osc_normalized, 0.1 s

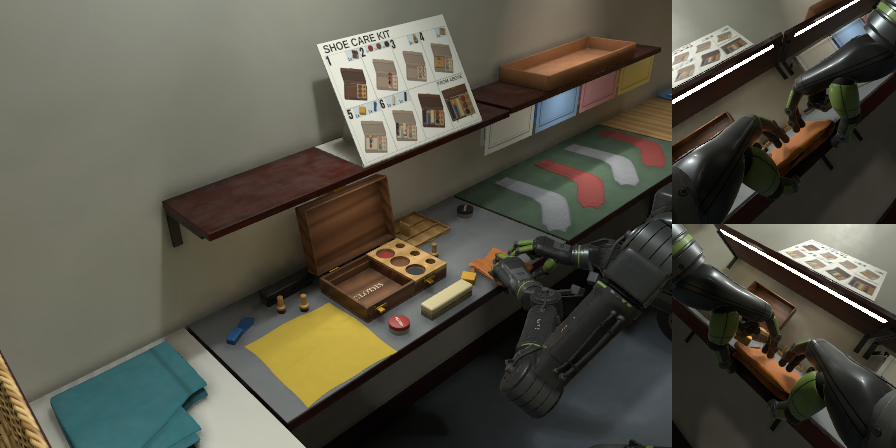R 453 -16 9, 64 31 -70, 64 30 71, 52, tips 15 13 124, 24 81 125, 6 80 125, -10 40 66, -21 39 60. L 454 52 7, 64 -31 -71, -64 29 -71, 52, tips 15 -13 124, 24 -81 126, 6 -80 125, -10 -40 66, -22 -39 60. Base. Camera -309 1176 913, 69 -54 -48, -64 -77 -6

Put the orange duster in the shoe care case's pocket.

[0.000, 0.000, 0.000, 0.000, 0.000, 0.000, 0.07, -0.001, 0.039, 0.001, 0.000, -0.031, 0.000, 0.000, -0.030, 0.001, 0.000, 0.000, 0.000, 0.000, 0.000, 0.000, 0.000, 0.000, 0.000, 0.000, 0.000, 0.000, 0.08, 0.000, -0.038, 0.000, 0.000, 0.038, 0.000, 0.000, 0.032, 0.000, 0.000, 0.000, 0.000, 0.000, 0.000, 0.000, 0.000, 0.000, 0.000]
